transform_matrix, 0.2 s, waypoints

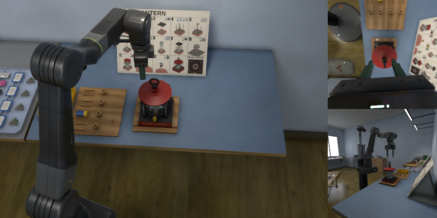R 624 -33 1074, -1 1 -100, 91 41 0, 52. Camera -192 -496 2067, 55 26 -80, 39 -92 -3
matrix: -0.411 0.912 -0.006 0.624 0.912 0.411 0.006 -0.033 0.008 -0.003 -1.000 1.074; gripper: 0.052

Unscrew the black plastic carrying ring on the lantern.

matrix: -0.330 0.944 -0.005 0.643 0.944 0.330 -0.002 -0.062 0.000 -0.006 -1.000 1.073
